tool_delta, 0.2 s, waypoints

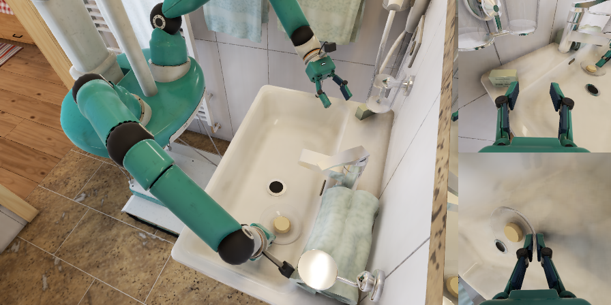R 8 768 292, 28 88 37, -60 46 -65, 6. L 242 642 660, 34 37 -87, -93 -1 -36, 58. Camera 797, -10 79 60, 99 12 0

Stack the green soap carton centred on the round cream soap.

R500501501500500500494 L495454499505500499500
